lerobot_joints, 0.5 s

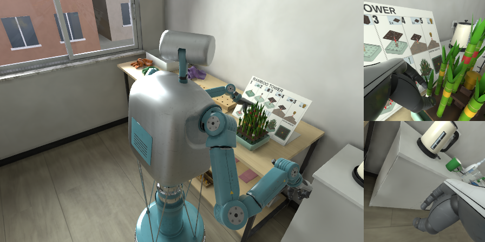R joints -26 37 36 129 29 -77 34, 324 -500 59, 0 0 -100, 82 -57 0, 13, tips 15 27 124, 15 67 125, 7 44 74. L joints 56 9 -37 63 71 -58 11, 595 -21 107, -29 -64 -71, -91 41 0, 13, tips 15 -27 124, 15 -66 126, 6 -44 70. Torso joints 296. Base. Camera -452 -688 879, 50 65 -57, 81 -59 2
{"right_j1.pos": -26.0, "right_j2.pos": 36.7, "right_j3.pos": 36.0, "right_j4.pos": 129.2, "right_j5.pos": 28.6, "right_j6.pos": -77.0, "right_j7.pos": 34.4, "right_grip.pos": 13, "right_thumb_x.pos": 15.3, "right_thumb_y.pos": 27.4, "right_thumb_z.pos": 123.8, "right_index_x.pos": 14.9, "right_index_y.pos": 66.7, "right_index_z.pos": 125.4, "right_middle_x.pos": 6.5, "right_middle_y.pos": 43.7, "right_middle_z.pos": 73.9, "left_j1.pos": 55.7, "left_j2.pos": 9.2, "left_j3.pos": -36.7, "left_j4.pos": 62.9, "left_j5.pos": 71.3, "left_j6.pos": -58.3, "left_j7.pos": 10.5, "left_grip.pos": 13, "left_thumb_x.pos": 15.3, "left_thumb_y.pos": -27.3, "left_thumb_z.pos": 124.5, "left_index_x.pos": 15.3, "left_index_y.pos": -66.2, "left_index_z.pos": 125.7, "left_middle_x.pos": 6.3, "left_middle_y.pos": -43.8, "left_middle_z.pos": 70.0, "t1.pos": 295.8, "forward.pos": 0.0, "left.pos": 0.0, "turn_left.pos": 0.0}

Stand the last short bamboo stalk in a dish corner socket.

{"right_j1.pos": -26.0, "right_j2.pos": 36.7, "right_j3.pos": 36.0, "right_j4.pos": 129.2, "right_j5.pos": 28.6, "right_j6.pos": -77.0, "right_j7.pos": 34.4, "right_grip.pos": 14, "right_thumb_x.pos": 15.4, "right_thumb_y.pos": 27.3, "right_thumb_z.pos": 123.8, "right_index_x.pos": 14.9, "right_index_y.pos": 66.8, "right_index_z.pos": 125.5, "right_middle_x.pos": 6.4, "right_middle_y.pos": 43.9, "right_middle_z.pos": 73.4, "left_j1.pos": 57.8, "left_j2.pos": 11.1, "left_j3.pos": -35.2, "left_j4.pos": 62.7, "left_j5.pos": 73.2, "left_j6.pos": -61.2, "left_j7.pos": 9.9, "left_grip.pos": 13, "left_thumb_x.pos": 15.5, "left_thumb_y.pos": -27.4, "left_thumb_z.pos": 124.5, "left_index_x.pos": 15.3, "left_index_y.pos": -66.1, "left_index_z.pos": 125.7, "left_middle_x.pos": 6.4, "left_middle_y.pos": -43.9, "left_middle_z.pos": 73.6, "t1.pos": 295.9, "forward.pos": 0.0, "left.pos": 0.1, "turn_left.pos": 0.0}
